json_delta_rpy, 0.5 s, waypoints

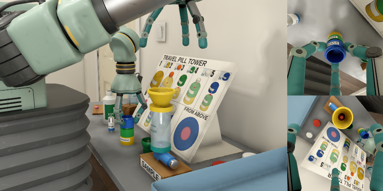R 401 -202 324, 0 0 -100, 0 100 0, 142, tips 0 -82 147, 71 41 147, -71 41 147. L 381 -2 78, 0 -1 -100, 85 -53 1, 37, tips 0 27 146, 23 -13 146, -23 -13 145. Base. Camera -51 -686 340, 57 79 -22, 81 -59 0

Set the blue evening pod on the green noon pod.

{"right": {"position": {"x": 0.6, "y": 0.3, "z": -0.1}}, "left": {"position": {"x": 0.0, "y": 1.1, "z": -6.3}, "rotation": {"roll": 0.2, "pitch": 0.2, "yaw": -75.0}, "grip": 0.16, "thumb": {"thumb_x": 0.0, "thumb_y": -22.4, "thumb_z": -10.5}, "index": {"index_x": -27.0, "index_y": 19.0, "index_z": -16.0}, "middle": {"middle_x": 27.3, "middle_y": 15.0, "middle_z": -15.4}}, "base": {"forward": -0.1, "left": 0.3, "turn_left": 0.0}}
